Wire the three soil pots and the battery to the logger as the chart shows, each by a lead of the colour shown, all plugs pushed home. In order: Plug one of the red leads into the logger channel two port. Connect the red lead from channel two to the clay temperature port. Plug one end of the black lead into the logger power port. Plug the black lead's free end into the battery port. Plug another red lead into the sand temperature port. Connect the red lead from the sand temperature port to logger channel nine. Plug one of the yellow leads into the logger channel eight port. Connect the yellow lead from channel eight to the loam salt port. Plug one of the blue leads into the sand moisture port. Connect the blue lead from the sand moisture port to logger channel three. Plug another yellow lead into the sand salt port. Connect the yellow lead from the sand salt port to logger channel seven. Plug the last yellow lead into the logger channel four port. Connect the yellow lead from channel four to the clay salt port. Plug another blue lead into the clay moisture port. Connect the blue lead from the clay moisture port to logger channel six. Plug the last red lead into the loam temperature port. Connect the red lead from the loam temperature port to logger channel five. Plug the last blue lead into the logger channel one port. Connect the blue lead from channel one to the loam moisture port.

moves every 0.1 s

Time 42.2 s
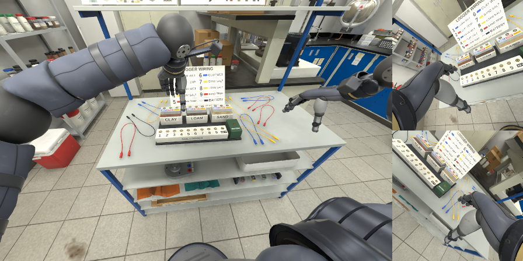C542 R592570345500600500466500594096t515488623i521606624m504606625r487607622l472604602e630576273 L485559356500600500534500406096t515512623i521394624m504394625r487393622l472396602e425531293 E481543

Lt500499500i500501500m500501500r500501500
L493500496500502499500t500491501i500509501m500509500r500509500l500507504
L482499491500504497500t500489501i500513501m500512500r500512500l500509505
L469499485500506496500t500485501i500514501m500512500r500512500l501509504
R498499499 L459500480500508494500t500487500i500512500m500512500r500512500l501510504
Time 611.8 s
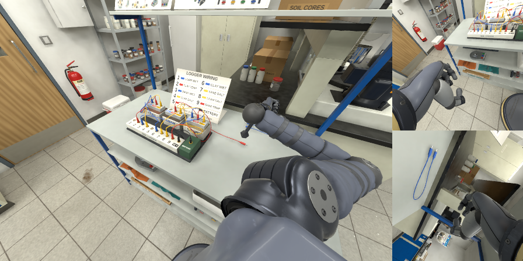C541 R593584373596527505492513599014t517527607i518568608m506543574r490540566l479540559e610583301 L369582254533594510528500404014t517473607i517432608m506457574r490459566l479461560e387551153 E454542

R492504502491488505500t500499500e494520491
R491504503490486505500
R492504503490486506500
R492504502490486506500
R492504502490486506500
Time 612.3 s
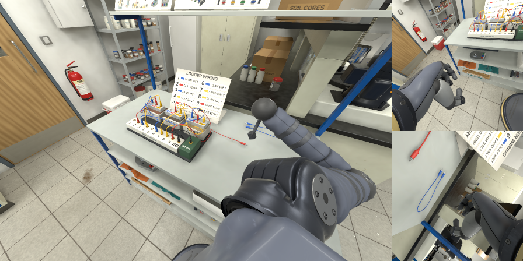C541 R588587375589540523464529589015t517526606i517568608m506543574r490540566l479540559e608590296 L369582254533594510527500404014t517473607i517432608m506457574r490459566l479461560e387551153 E454542

R493503502489487506500
R493503503489487506500
R493503503490486506500
R494504502490486505500
R495504502490487505500
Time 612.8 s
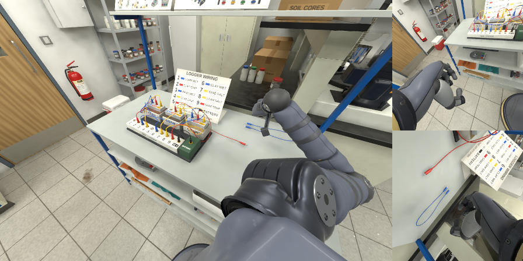C541 R584589377577554535440541569015t517526606i517568608m506543574r490540566l479540559e608591296 L369582254533594510528500404014t517473607i517432608m506457574r490459566l479461560e387551153 E454542

R495503503489487506500
R495503503489487506500
R495503502490487506500
R496503502490486506500
R496503502490486506500
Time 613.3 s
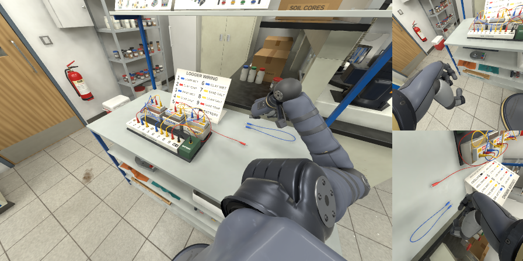C541 R581592378560569540421544541015t517526606i517568608m506543574r490540566l479540559e607591298 L369582254533594510528500404014t517473607i517432608m506457574r490459566l479461560e387551153 E454542

R496503503490487506500e502492507
R496503503489487505500e504487508
R496503502489486505500e503489508
R496503503490487506500
R497504503490487506500
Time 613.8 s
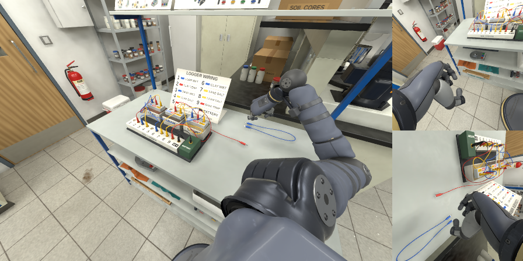C541 R577594380541583538409541511015t517526606i517568608m506543574r490540566l479540559e608586303 L369582254533594510528501404014t517473607i517432608m506457574r490459566l479461560e387551153 E454542

R497503503489486506500
R496504503489487505500
R495504503490487505500
R495504504490487506500
R496505504489487506500
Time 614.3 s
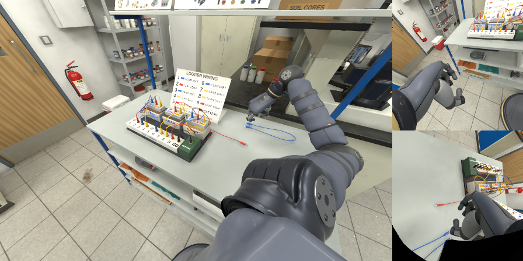C541 R575596381525592530407531482015t517526606i517568608m506543574r490540566l479540559e606581311 L369582254533594510528501404014t517473607i517432608m506457574r490459566l479461560e387551153 E454542

R495506504490486505500
R494507505490486505500
R492508505489487505500
R490510506489487505500
R487513508490486506500
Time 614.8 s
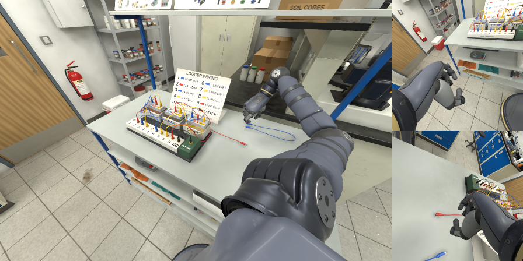C541 R569602384508599512415513450015t517526606i517568608m506543574r490540566l479540559e603574321 L369582254533594510528501404014t517473607i517432608m506457574r490459566l479461560e387551153 E454542

R484517509491487506500
R483520510492490504500
R483519509494492503500
R486514507496495503500
R491509504498497502500
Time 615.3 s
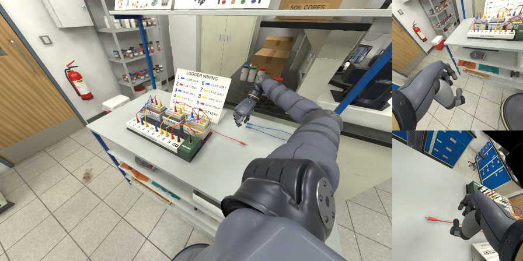C541 R560611387500600500423500436015t517526606i517568608m506543574r490540566l479540559e597564331 L369582254533594510528500404014t517473607i517432608m506457574r490459566l479461560e387551153 E454542

hold
R500501500
hold
hold
hold
R503509497
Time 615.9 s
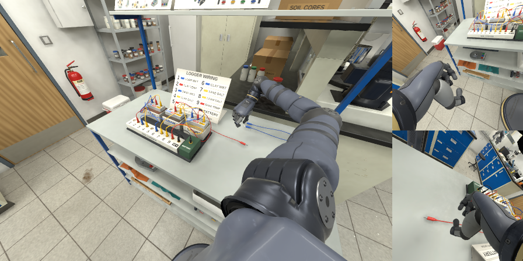C541 R560612388500600500424500435015t517526606i517568608m506543574r490540566l479540559e596563332 L369582254533594510528500404014t517473607i517432608m506457574r490459566l479461560e387551153 E454542

R507519494500499500500
R509527493
R509533494500499500500
R509536494e502502497
R508535494e501500499
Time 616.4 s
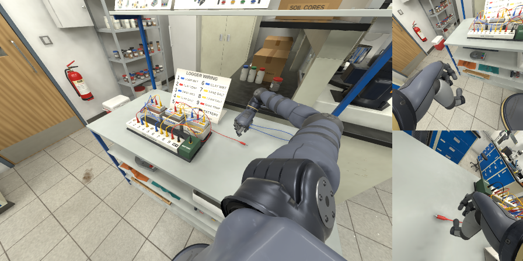C541 R564625385500600500425500434015t517526606i517568608m506543574r490540566l479540559e598566330 L369582254533594510528500404014t517473607i517432608m506457574r490459566l479461560e387551153 E454542

R507530495
R505524497
R502519498
R501516500
R500513500
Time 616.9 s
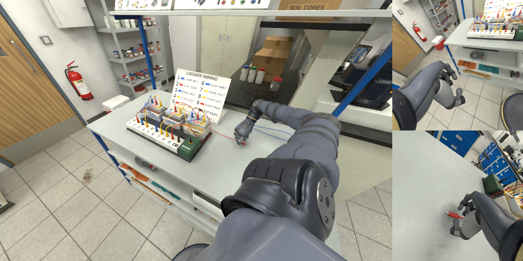C541 R567641383500600500425500434015t517526606i517568608m506543574r490540566l479540559e596566331 L369582254533594510528500404014t517473607i517432608m506457574r490459566l479461560e387551153 E454542

R499509500
R500505500e498495503
R500503500e498495503
hold
hold
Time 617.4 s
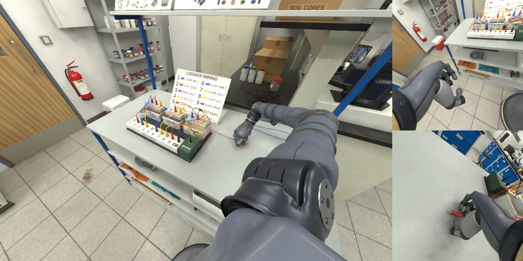C541 R566644383500600500425500434015t517526606i518568608m506543574r490540566l479540559e595565332 L369582254533594510528501404014t517473607i517432608m506457574r490459566l479461560e387551153 E454542

hold
R500501500500495500500t500504500i500496500
R500501499500490500500t500505500i500495500e493495508
R500501499500489499500e495502504
R500502499500490499500i500495500
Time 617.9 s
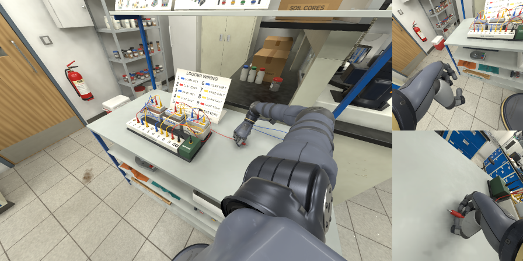C541 R566644383500600500432500427009t517530606i518564607m506543574r490540566l479540559e593564335 L369582254533594510528501404014t517473607i517432608m506457574r490459566l479461560e387551153 E454542

R500502500500494500500
Rt500502500i500496501
Rt500502500i500496501
R501502500500500500500t500503500i500496501
R501502500t500503500i500495500
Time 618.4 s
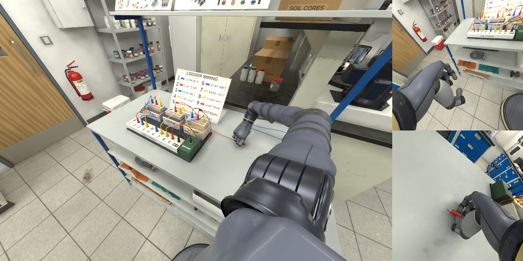C541 R566644383500600500437500422003t517533607i518558608m506543574r490540566l479540559e593566335 L369582254533594510528501404014t517473607i517432608m506457574r490459566l479461560e387551153 E454542

Rt500501500i500499500
Rt501502498i501497498m500500499
Rt501506496i501494496m500500497r500500497l500500497
Rt501508495i501492495
Ri501493497m500500497r500500497
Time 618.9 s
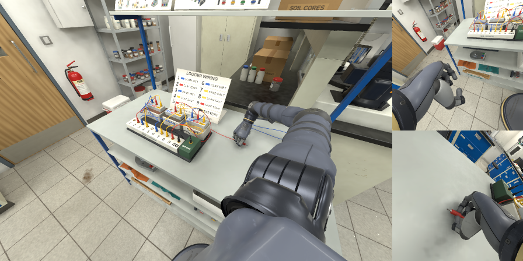C541 R566644383500600500437500422000t518535605i519557606m506543572r490540563l479540557e593566335 L369582254533594510528500404014t517473607i517432608m506457574r490459566l479461560e387551153 E454542

Rt501508496i501492497m500500497r500500497l501500498
Rt501508497m500500497l501501498
R501500500t501510496i502490496m500500497r500500497l501501498
R501497500t502516492i503485492m500500497r500501497l500500498
R500492500t502517490i503485490m500500497l500500498e502495500
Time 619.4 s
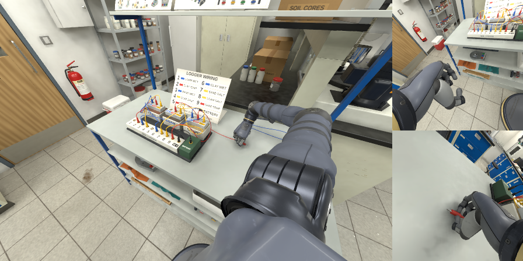C541 R566644383500600500437500422000t518535606i519556607m506543568r490540560l479540554e593565335 L369582254533594510528500404014t517473607i517432608m506457574r490459566l479461560e387551153 E454542

R499486500501501500500t502518490i503483489m500500497r500501498l500500498e506498495
R499481500501502500500m500500497r500501498l500501498
R500479500502505500500m500501498
R499478502504509499500r500501499
R500477503506512499500
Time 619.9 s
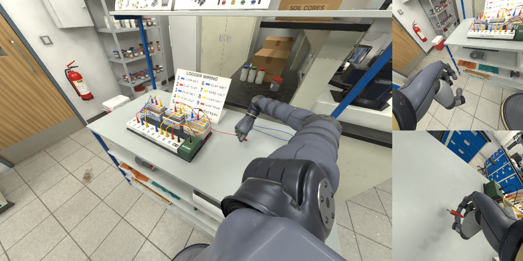C541 R566634383501600504431504428000t517536605i519556608m506544563r490541557l479541552e598569329 L369582254533594510527500404014t517473607i517432608m506457574r490459566l479461560e387551153 E454542

R499475504507514499500
R499475504507516499500t503517490m500501499r499501499l500501499
R499476504508516499500
R499479504508516499500
R499480504507516499500e507506486
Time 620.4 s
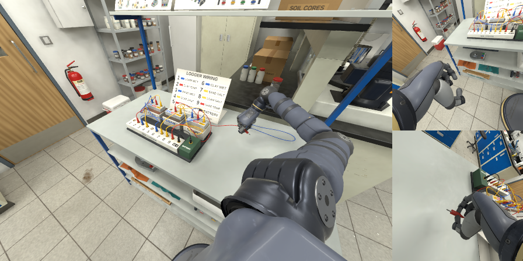C541 R566622386505598517415513450000t517536605i519556608m506545563r490542556l478542551e603577318 L369582254533594510527500404014t517473607i517432608m506457574r490459566l479461560e387551153 E454542

R499481504508516499500e507505486
R499482503508516499500
R499483503508516499500
R498484503508516499500
R498486503508516499500
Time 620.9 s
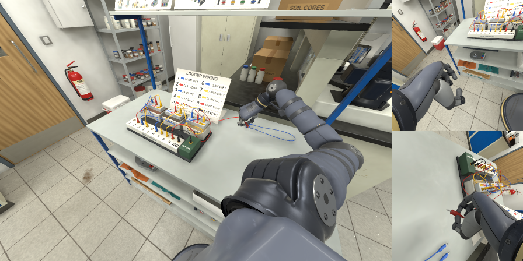C541 R566610389515594529403520484000t517536605i519556608m506545563r490543556l478542551e606580311 L369582254533594510528500404014t517473607i517432608m506457574r490459566l479461560e387551153 E454542

R498486503507516499500
R498486503507516499500
R499487503508516499500
R499488503508516499500
R498488502508515499500
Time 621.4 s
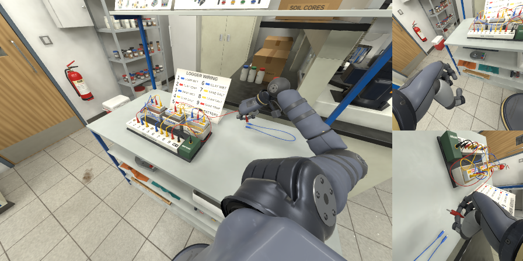C541 R565603391527589536404522518000t517536605i519556608m506545563r490543556l478542551e607583307 L369582254533594510528500404014t517473607i517432608m506457574r490459566l479461560e387551153 E454542

R498488502508515499500e498509496
R499489503508516499500e496510499
R499490503508516498500
R498489503508516498500
R498488503508516499500
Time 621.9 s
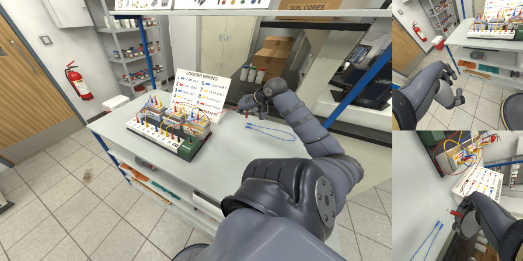C541 R565596392541583539415518550000t517536605i519556608m506545563r490543556l478542551e606586306 L369582254533594510528500404014t517473607i517432608m506457574r490459566l479461560e387551153 E454542

R498487504508516499500
R499487504507516499500
R499486505507516499500
R498483506508516499500
R498480506508516498500
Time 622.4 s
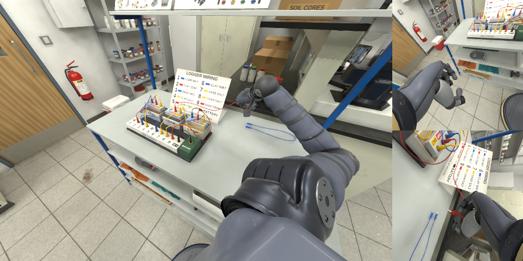C541 R565588395553576536435510575000t517536605i519556608m506545563r490543556l478542551e605583311 L369582254533594510528500404014t517473607i517432608m506457574r490459566l479461560e387551153 E454542

R498474508508516498500
R498465511507515499500
R498463512506513499500
R498467511505510499500t504517491i504483488r500501500
R499478507503505499500
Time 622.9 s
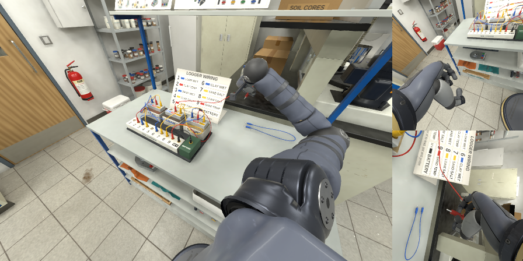C541 R564570400563571530457500590000t517536606i519556608m506545563r490543556l478542551e601572324 L369582254533594510528500404014t517473607i517432608m506457574r490459566l479461560e387551153 E454542

R500491502
hold
R501500500500500500500
R500500500
hold
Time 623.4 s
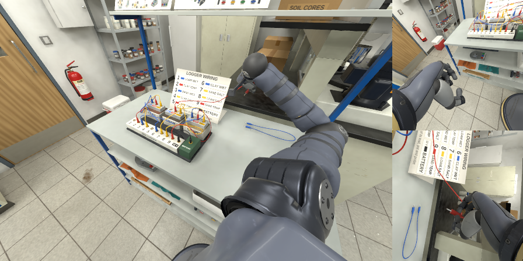C541 R564568401564571530458500591000t518536606i519556608m506545563r490543556l478542551e600571325 L369582254533594510528500404014t517473607i517432608m506457574r490459566l479461560e387551153 E454542

B501500505
B503500519
R499500500 B505500536
R497499500 L498501499 B506500550
L498501498 B508500560
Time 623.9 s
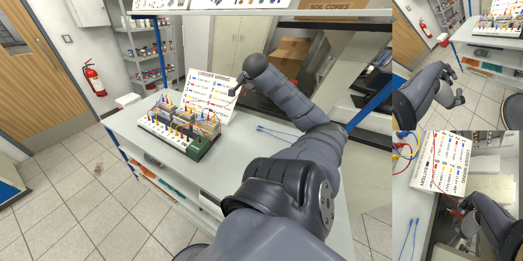C541 R564568401564571530458500591000t518536606i519556608m506545563r490543556l478542551e600571325 L369582254533594510527500404014t517473607i517432608m506457574r490459566l479461560e387551153 E454542

R498499499 B509501566
R499500500 B509501566
L500500499 B508501561
B507500553
L501499500 B506500541
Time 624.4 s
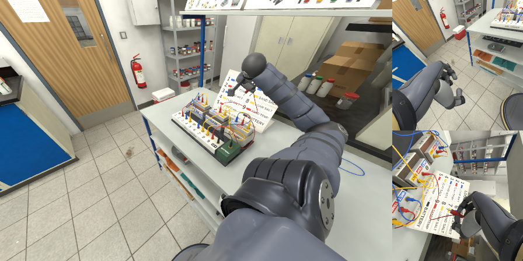C541 R564568401564571530458500591000t518536606i519556608m506545563r490543556l478542551e600571325 L369582254533594510528500404014t517473607i517432608m506457574r490459566l479461560e388551153 E454542

R502500499 B504500526
B503500510
R503500500 L501499502 B509500500
B523500498
B537500500
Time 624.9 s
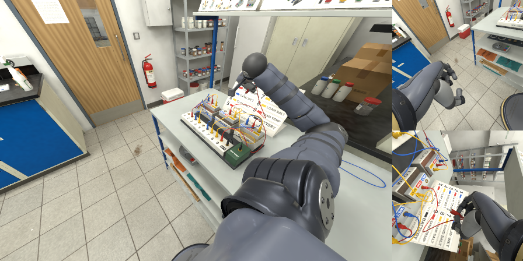C541 R564567401564571530458499591000t518536606i519556608m506545563r490543556l478542551e598571327 L369581254532594510528501404014t517473607i517432608m506457574r490459566l479461560e385551155 E454542

B548500500
Rt502517491i504482487 B554500500
L499501501 B556500500
B552500500
B545500500
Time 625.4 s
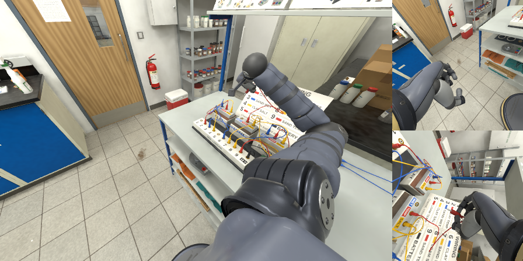C541 R564568401564571530458500591000t518536606i519556608m506545563r490543556l478542551e601571325 L369582254533594510528500404014t517473607i517432608m506457574r490459566l479461560e388551153 E454542

B533500501
B519500500
hold
hold
hold
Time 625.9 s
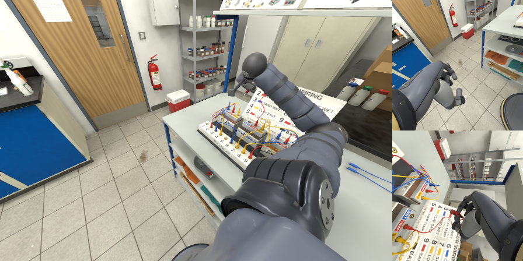C541 R564568401564571530458500591000t518536606i519556608m506545563r490543556l478542551e600571325 L369582254533594510527500404014t517473607i517432608m506457574r490459566l479461560e387551153 E454542

hold
hold
hold
hold
hold
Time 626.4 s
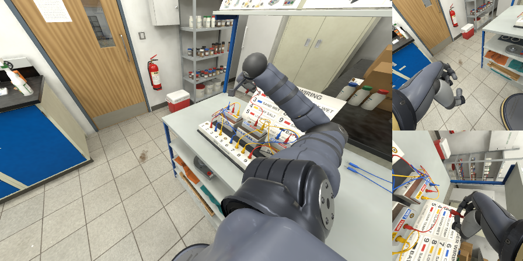C541 R564568401564571530458500591000t518536606i519556608m506545563r490543556l478542551e600571325 L369582254533594510528500404014t517473607i517432608m506457574r490459566l479461560e387551153 E454542

hold
hold
hold
hold
hold
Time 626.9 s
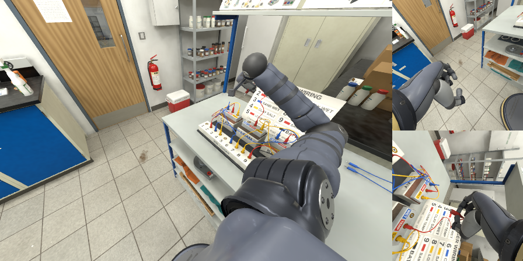C541 R564568401564571530458500591000t518536606i519556608m506545563r490543556l478542551e600571325 L369582254533594510528500404014t517473607i517432608m506457574r490459566l479461560e387551153 E454542

Rt502516492
hold
hold
hold
hold
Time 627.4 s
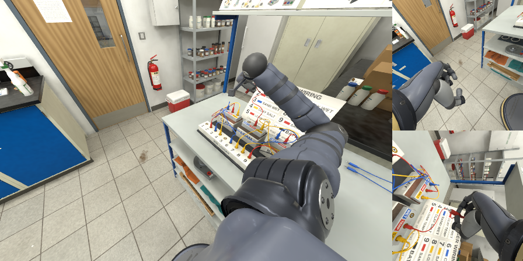C541 R564568401564571530458500591000t518536606i519556608m506545563r490543556l478542551e600571325 L369582254533594510528500404014t517473607i517432608m506457574r490459566l479461560e387551153 E454542

hold
hold
hold
hold
hold
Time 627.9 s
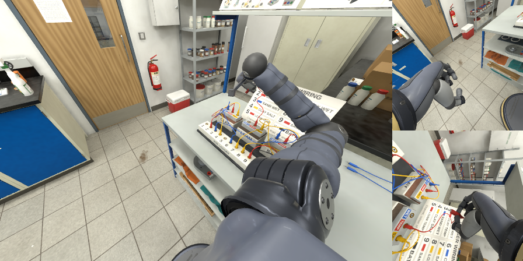C541 R564568401564571530458500591000t518536606i519556608m506545563r490543556l478542551e600571325 L369582254533594510528500404014t517473607i517432608m506457574r490459566l479461560e387551153 E454542

hold
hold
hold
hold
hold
